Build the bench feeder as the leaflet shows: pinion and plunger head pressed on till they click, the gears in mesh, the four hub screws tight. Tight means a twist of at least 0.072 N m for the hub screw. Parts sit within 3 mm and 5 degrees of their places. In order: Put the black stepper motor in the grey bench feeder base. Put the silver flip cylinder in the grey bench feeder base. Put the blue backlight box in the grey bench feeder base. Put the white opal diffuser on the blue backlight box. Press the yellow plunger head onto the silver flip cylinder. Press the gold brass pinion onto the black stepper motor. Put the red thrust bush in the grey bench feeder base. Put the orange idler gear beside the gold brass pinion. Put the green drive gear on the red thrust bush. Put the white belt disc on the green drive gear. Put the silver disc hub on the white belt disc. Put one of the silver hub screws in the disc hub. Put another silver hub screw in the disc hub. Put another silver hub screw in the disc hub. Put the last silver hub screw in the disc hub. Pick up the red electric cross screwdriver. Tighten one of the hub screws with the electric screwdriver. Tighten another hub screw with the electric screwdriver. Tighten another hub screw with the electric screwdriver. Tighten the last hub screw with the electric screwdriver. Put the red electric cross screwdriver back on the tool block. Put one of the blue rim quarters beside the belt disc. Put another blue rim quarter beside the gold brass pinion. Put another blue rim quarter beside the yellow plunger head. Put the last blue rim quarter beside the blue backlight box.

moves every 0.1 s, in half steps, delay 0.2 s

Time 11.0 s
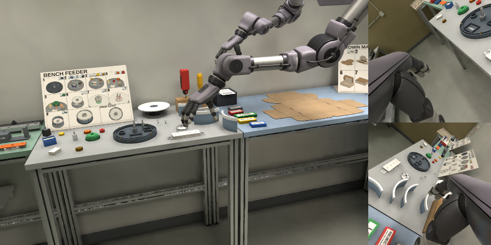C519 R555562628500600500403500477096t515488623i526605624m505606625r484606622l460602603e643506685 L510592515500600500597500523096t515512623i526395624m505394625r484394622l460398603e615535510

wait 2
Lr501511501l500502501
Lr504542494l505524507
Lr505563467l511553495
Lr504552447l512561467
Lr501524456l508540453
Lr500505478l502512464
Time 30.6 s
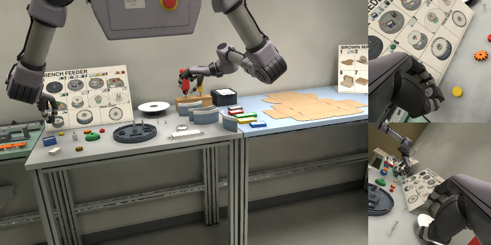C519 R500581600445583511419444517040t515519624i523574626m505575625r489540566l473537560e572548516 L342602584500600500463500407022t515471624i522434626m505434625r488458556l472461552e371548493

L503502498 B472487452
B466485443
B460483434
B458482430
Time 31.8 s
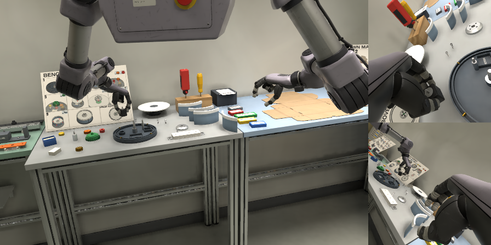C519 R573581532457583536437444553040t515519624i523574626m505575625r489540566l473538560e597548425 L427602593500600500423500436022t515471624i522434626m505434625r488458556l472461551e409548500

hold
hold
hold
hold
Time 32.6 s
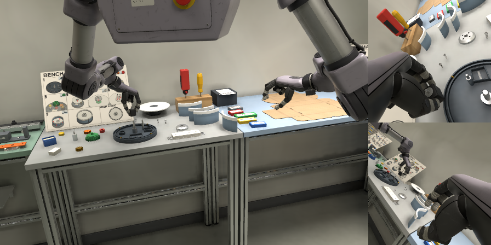C519 R577581524459583538439444556040t515519624i523574626m505575625r489540566l473538560e597548416 L435602592500600500420500440022t515471624i522434626m505434625r488458556l472461551e412548500

L526472475500516500500
L542486463500528500500
L552500452500534500500
L555504450500536500500
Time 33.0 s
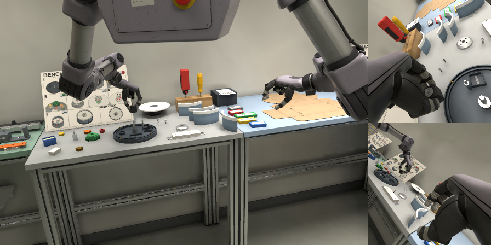C519 R577581524458583538439444556040t515519624i523574626m505575625r489540566l473538560e597548416 L437597590500600500417500444022t515471624i522434626m505434625r488458556l472461551e411548498

L553510451497536500500
L548516455497532500500
L535534470500520500500
L519554482500510500500
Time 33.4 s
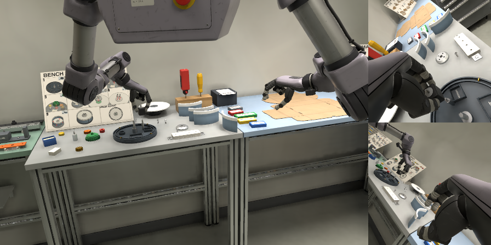C519 R578581524459583538439444556040t515519624i523574626m505575625r489540566l473538560e597548416 L450598578500600500405500470022t515471624i522434626m505434625r488458556l472461551e417553493

L507556492
L502542499
L500524500
hold
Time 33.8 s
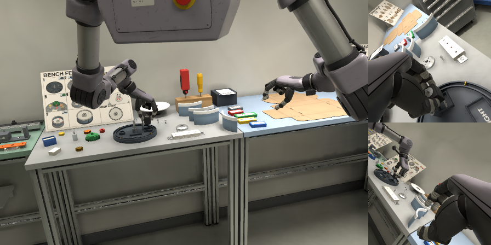C519 R578581524459583538439444556040t515519624i523574626m505575625r489540566l473538560e597548416 L454607574500600500403500477022t515471624i522434626m505434625r488458556l472461551e421555492

hold
hold
hold
L496502501499502498500
L493504501498504494500
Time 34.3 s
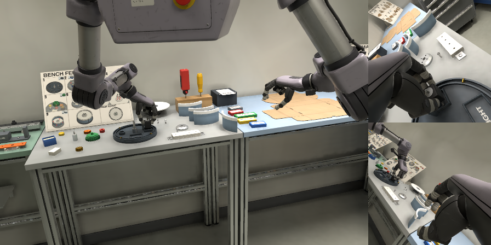C519 R578581524459583538439444556040t515519624i523574626m505575625r489540566l473538560e597548416 L454611574500600500403500477022t515471624i522434626m505434625r488458556l472461551e422555492

L494504502
L498506501
L500510500
L500510500
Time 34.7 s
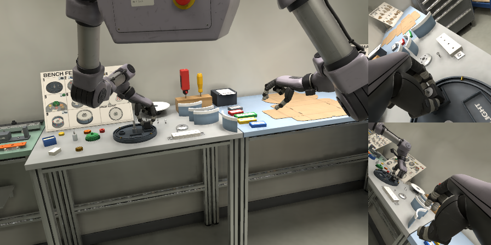C519 R578581524459583538439444556040t515519624i523574626m505575625r489540566l473537560e597548416 L453612574502600499402502479022t515471624i522434626m505434625r488458556l472461551e421554493

L500512500
L500512500
L500508500
hold
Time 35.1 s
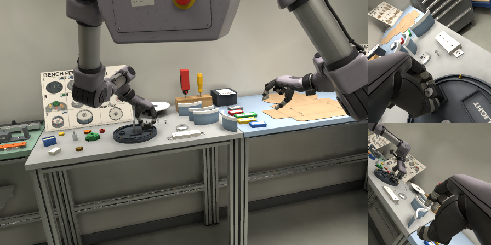C519 R578581524459583538439444556040t515519624i523574626m505575625r489540566l473538560e597548416 L453615574502600499402502479022t515471624i522434626m505434625r488458556l472461551e422554493

hold
L500500500t502484495i499509497m500508497r500499500l500499500
Lt500495499i500503499m500503499r500499500
Lt500501500i500499500m500499500r500501500l500501500
Lr500501500l500501500
Li500499500m500499500
Lt500501500i500499500m500499500
Lt500503500i500497500m500497500
Lt500506500i500495500m500495500r500501503l500500502
Li500496500r500501505l500501505
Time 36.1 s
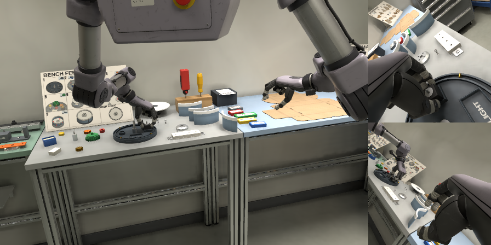C519 R578581524459583538439444556040t515519624i523574626m505575625r489540566l473538560e597548416 L453615574502600499402502479027t515474624i522431626m505431626r488458556l473461551e422554493

Lt500503500i500498500m500498500r500501505l500501506
L500496500r500501506l500501505
L500476500r500501505l500500504
L500452500l500500502
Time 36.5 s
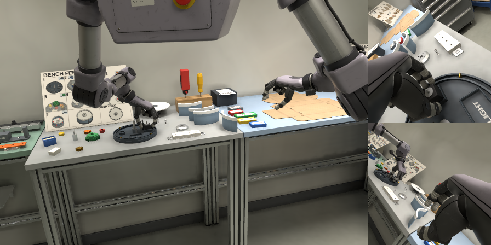C519 R578581524459583538439444556040t515519624i523574626m505575625r489540566l473538560e597548416 L453615574502600499402502479037t515479624i523427626m505427626r489459561l473462556e422554493

L496434501r500500502
L487424500i500501500m500501500
L461440495498496501500
L431466490498490501500t500499500
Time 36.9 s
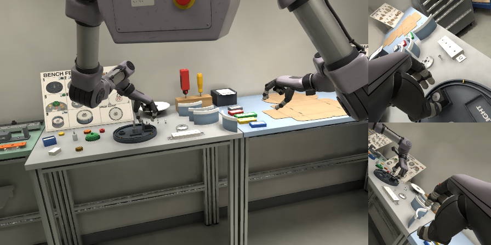C519 R578581524459583538439444556040t515519624i523574626m505575625r489540566l473537560e597548416 L453606574502600500402502478037t515479624i523427626m505427626r489460565l473462559e419554492

L409490487500488500500
L402508488500486500500
L402514488500486500500
L403516486500486500500t500499500i500501500m500501500
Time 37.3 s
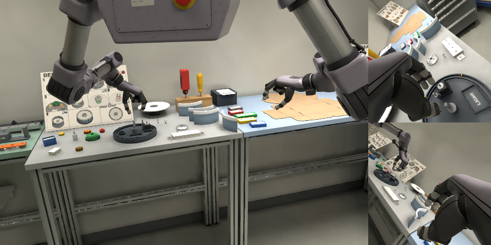C519 R577581524458583538439444556040t515519624i523574626m505575625r489540566l473538560e597548416 L436597572501600500404501472035t515478624i523428626m505428626r489460566l473462559e398545488

L402516488500488500500
L402516488500488500500
L399516487501486502500
L399516487501486502500
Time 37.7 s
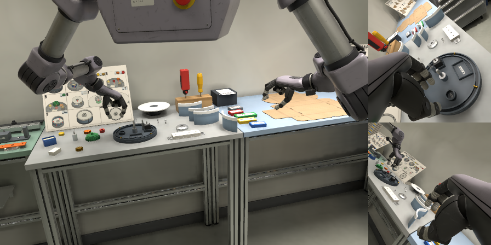C519 R578581524458583538439444556040t515519624i523574626m505575625r489540566l473537560e597548416 L418600570501600499407501463034t515478624i523429626m505429626r489460566l473462559e386537485

L401516486500486500500
L401516486500486500500
L409514487500488503500
L415514488500490503500
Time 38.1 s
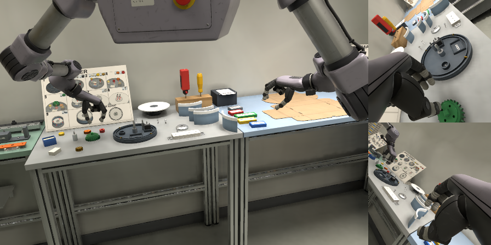C519 R578581524458583538439444556040t515519624i523574626m505575625r489540566l473538560e597548416 L393604567501600500412501452033t515477624i523429626m505429626r489460566l473462559e375524484

L431510490500490500500
L452508494500492500500
L475504497
hold
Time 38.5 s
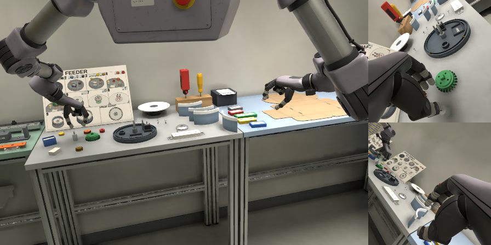C519 R577581524458583538439444556040t515519624i523574626m505575625r489540566l473538560e597548416 L376606565501600500416501446033t515477624i523429626m505429626r489460566l473462559e374522485

hold
hold
L500516500
L498532501
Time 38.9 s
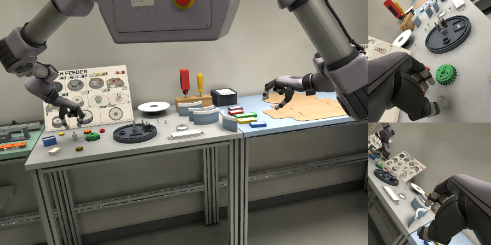C519 R578581524459583538439444556040t515519624i523574626m505575625r489540566l473538560e597548416 L374607565500600500417500445033t515477624i523429626m505429626r489460566l473462559e373522485

L503536500
L501536502t500498500i500503500m500502500
L498534501t500497499m500502499
L500528500t501488497i499506498m500506498r500500498l500500499
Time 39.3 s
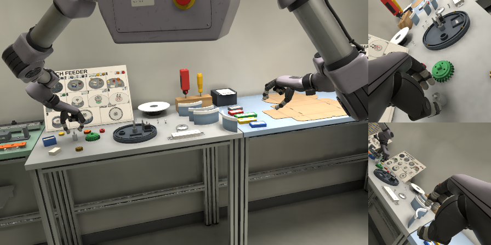C519 R578581524459583538439444556040t515519624i523574626m505575625r489540566l473538560e597548416 L374614565500600500417500445033t515477625i523430626m505429626r489460566l473462559e379528488

L502514499t500499500i500501500m500501500r500500501l500500501
L500504500t501494499i500504499m500503499r500500499l500500499
Lt500505502i500498501m500499501r500500501l500500501
Lt500498500i500501500m500502500
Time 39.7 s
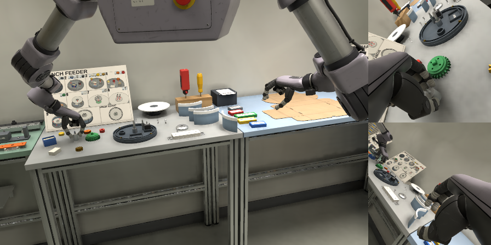C519 R578581524459583538439444556040t515519624i523574626m505575625r489540566l473538560e597548416 L374618565500600500417500445023t515472624i522433625m505433625r489460566l473462559e382530490

Lt501488497i500506499m500507499r500500498l500500499
Lt500499500i500502500m500502500r500500501l500501500
L500500500t500499501i500504501m500503501r500500501
Lt500499500i500501500m500501500r500500501l500500501
